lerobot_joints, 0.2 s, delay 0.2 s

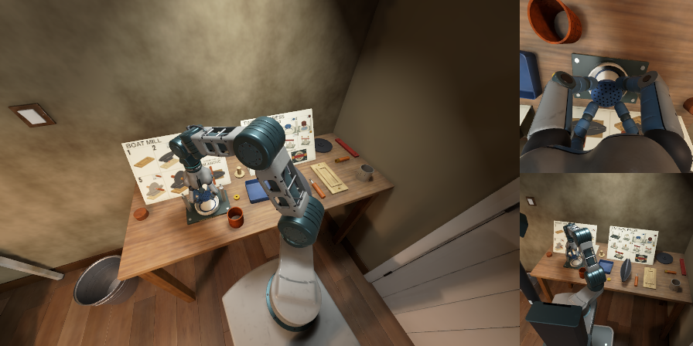R joints 34 -71 24 93 0 64 -9, 524 152 119, -1 -1 -100, 70 72 -1, 49, tips 0 -33 157, 33 0 157, 0 35 158, -35 0 157. Torso joints 541. Base. Camera 14 129 715, 63 -30 -72, -42 -91 0
{"j1.pos": 34.1, "j2.pos": -71.2, "j3.pos": 23.9, "j4.pos": 93.1, "j5.pos": 0.3, "j6.pos": 63.7, "j7.pos": -9.0, "grip.pos": 30, "thumb_x.pos": 0.0, "thumb_y.pos": -32.7, "thumb_z.pos": 157.0, "index_x.pos": 33.2, "index_y.pos": 0.0, "index_z.pos": 156.7, "middle_x.pos": 0.0, "middle_y.pos": 35.3, "middle_z.pos": 157.5, "ring_x.pos": -34.8, "ring_y.pos": 0.0, "ring_z.pos": 157.4, "t1.pos": 541.1, "forward.pos": 0.0, "left.pos": 0.0, "turn_left.pos": 0.0}

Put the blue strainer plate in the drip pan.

{"j1.pos": 33.6, "j2.pos": -69.6, "j3.pos": 31.4, "j4.pos": 93.3, "j5.pos": 0.0, "j6.pos": 55.5, "j7.pos": -11.7, "grip.pos": 21, "thumb_x.pos": 0.0, "thumb_y.pos": -25.2, "thumb_z.pos": 154.4, "index_x.pos": 21.5, "index_y.pos": 0.0, "index_z.pos": 152.6, "middle_x.pos": 1.0, "middle_y.pos": 21.3, "middle_z.pos": 152.5, "ring_x.pos": -20.9, "ring_y.pos": 0.0, "ring_z.pos": 152.7, "t1.pos": 541.3, "forward.pos": 0.0, "left.pos": 0.0, "turn_left.pos": 0.0}
